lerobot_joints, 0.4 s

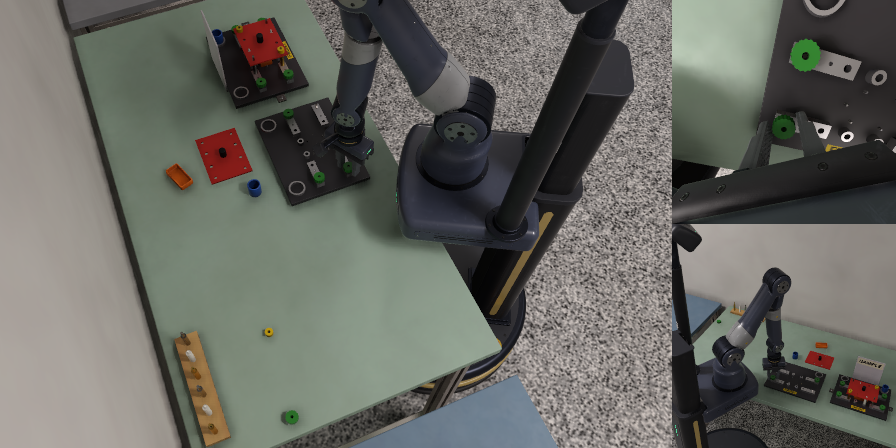R joints 7 44 129 1 7 -69, 298 -30 863, 0 0 -100, 87 -49 0, 33. Torso joints 585. Base. Camera 214 857 2134, 6 -49 -87, -99 -12 -1
{"j1.pos": 7.2, "j2.pos": 43.7, "j3.pos": 129.5, "j4.pos": 0.6, "j5.pos": 6.8, "j6.pos": -68.7, "grip.pos": 30, "t1.pos": 584.5, "forward.pos": 0.0, "left.pos": 0.0, "turn_left.pos": 0.0}

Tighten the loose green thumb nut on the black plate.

{"j1.pos": 7.3, "j2.pos": 43.7, "j3.pos": 129.6, "j4.pos": 2.0, "j5.pos": 6.7, "j6.pos": -121.2, "grip.pos": 30, "t1.pos": 584.5, "forward.pos": 0.2, "left.pos": -0.1, "turn_left.pos": 0.0}
